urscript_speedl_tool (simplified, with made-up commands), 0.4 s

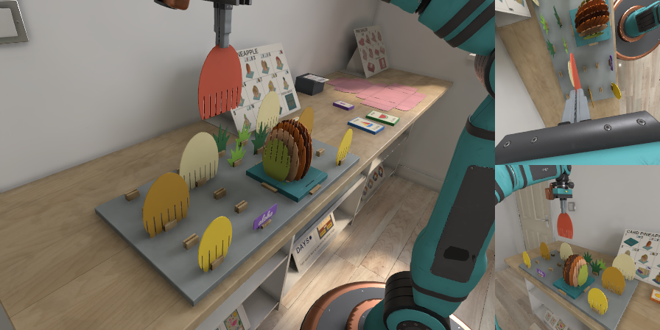R -45 128 683, 0 100 0, 76 0 -65, 1. Camera 520, 3 53 84, 100 -6 0

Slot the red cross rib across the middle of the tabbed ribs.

speedl(in_tool([0.192, 0.110, -0.012, 0.00, 0.00, 0.00]), a=5)
rq_move(254)
